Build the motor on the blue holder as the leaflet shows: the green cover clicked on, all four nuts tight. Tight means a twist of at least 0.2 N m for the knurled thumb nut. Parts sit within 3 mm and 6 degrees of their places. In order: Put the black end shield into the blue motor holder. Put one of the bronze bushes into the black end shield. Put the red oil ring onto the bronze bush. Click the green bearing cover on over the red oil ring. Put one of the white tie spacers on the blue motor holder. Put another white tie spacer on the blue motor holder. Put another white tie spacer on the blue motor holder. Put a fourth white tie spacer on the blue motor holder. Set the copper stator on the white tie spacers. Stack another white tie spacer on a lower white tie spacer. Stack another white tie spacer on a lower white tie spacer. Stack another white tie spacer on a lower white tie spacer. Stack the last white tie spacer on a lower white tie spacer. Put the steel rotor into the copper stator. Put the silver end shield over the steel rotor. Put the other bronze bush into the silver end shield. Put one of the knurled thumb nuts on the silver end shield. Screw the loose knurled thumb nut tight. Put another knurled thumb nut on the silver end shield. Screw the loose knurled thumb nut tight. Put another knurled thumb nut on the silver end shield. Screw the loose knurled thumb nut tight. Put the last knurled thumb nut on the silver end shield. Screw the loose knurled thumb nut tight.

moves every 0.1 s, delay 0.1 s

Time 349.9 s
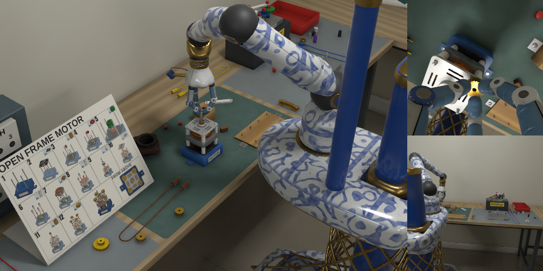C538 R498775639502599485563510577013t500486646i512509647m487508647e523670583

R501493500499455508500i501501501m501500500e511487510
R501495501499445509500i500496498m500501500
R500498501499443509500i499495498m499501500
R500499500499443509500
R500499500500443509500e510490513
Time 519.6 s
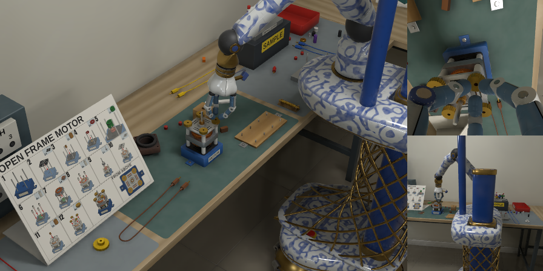C538 R510772628485599498537504407012t500486646i512507647m488507646e583662652

R500503501508449501500
R500505500507456501500e494501508
R500507500500495500500e498503497
R501507500494536499500
R500506500492554499500i500501500
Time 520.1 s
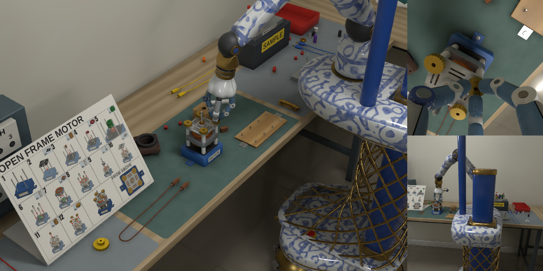C538 R510774628485599498563508423011t500486646i513506647m489508645e581663653

R499505500491558499500
R499504500491558498500m496499502e507506482
R499504500492558498500i499502500
R499504500492559498500i499502500m495499502
R499503501491559499500i499503500m494499503
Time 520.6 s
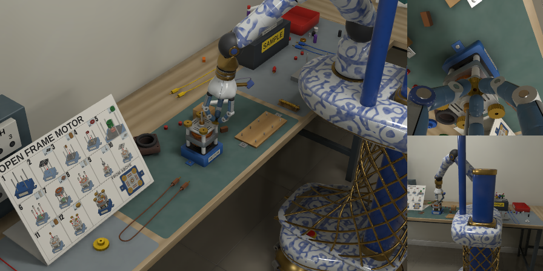C538 R510775628485599498472494404011t500486646i513506646m490507645e584665647

R499503501491558499500e507508482
R499504501491559498500m493499503
R500504500491558498500
R500504501491558498500i500499500m492499504
R500504501491558498500m491499504e506512481
